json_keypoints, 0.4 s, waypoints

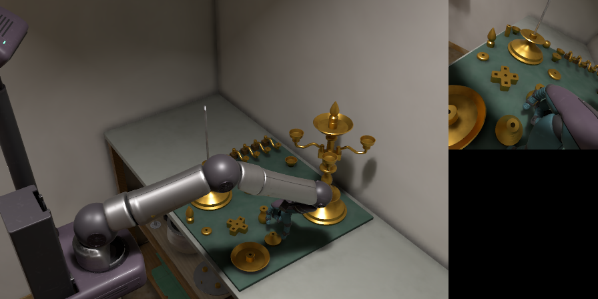R 605 -65 63, -24 0 -97, 1 100 0, 43, tips 15 7 124, 15 87 125, 6 43 74, -10 40 66, -22 39 60. Base. Camera -157 -1001 1258, 42 69 -59, 84 -54 -3
{"arm": {"points": [634.5, -65.6, 179.7, 605.0, -96.8, 63.3, 605.7, -33.6, 63.4], "thumb": [14.7, 6.8, 124.2], "index": [15.0, 87.0, 125.3], "middle": [6.1, 43.1, 73.8], "ring": [-9.7, 40.0, 66.2], "little": [-21.7, 38.7, 59.6]}, "base": [0.0, 0.0, 0.000]}

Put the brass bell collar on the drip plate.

{"arm": {"points": [625.0, -66.2, 141.6, 596.2, -96.9, 24.9, 596.4, -34.0, 25.3], "thumb": [14.7, 7.1, 124.2], "index": [15.2, 87.2, 124.8], "middle": [6.1, 43.1, 73.9], "ring": [-9.8, 40.0, 65.9], "little": [-21.2, 39.2, 59.4]}}
